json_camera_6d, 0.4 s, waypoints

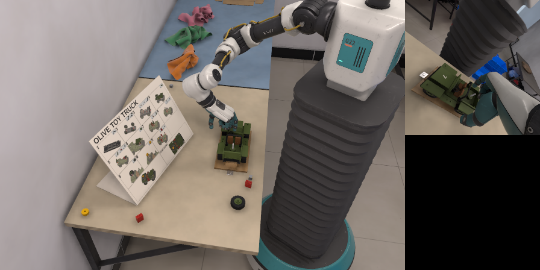R 80 -30 1380, 0 72 70, 99 12 -12, 50, tips 15 2 124, 16 91 125, 7 43 74, -10 40 66, -22 39 59. Base. Camera 1877, -1 -72 -70
{"arm": {"position": [0.080, -0.030, 1.380], "rotation": [0.167, -0.688, 0.706, 0.986, 0.115, -0.121], "gripper": 0.050, "thumb": [0.015, 0.002, 0.124], "index": [0.016, 0.091, 0.125], "middle": [0.007, 0.043, 0.074], "ring": [-0.010, 0.040, 0.066], "little": [-0.022, 0.039, 0.059]}, "base": [0.000, 0.000, 0.000]}

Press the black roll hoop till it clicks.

{"arm": {"position": [0.079, -0.012, 1.399], "rotation": [0.167, -0.692, 0.702, 0.986, 0.111, -0.125], "gripper": 0.050, "thumb": [0.014, 0.001, 0.124], "index": [0.015, 0.091, 0.125], "middle": [0.007, 0.043, 0.074], "ring": [-0.010, 0.040, 0.066], "little": [-0.022, 0.039, 0.059]}, "base": [0.000, 0.000, 0.000]}
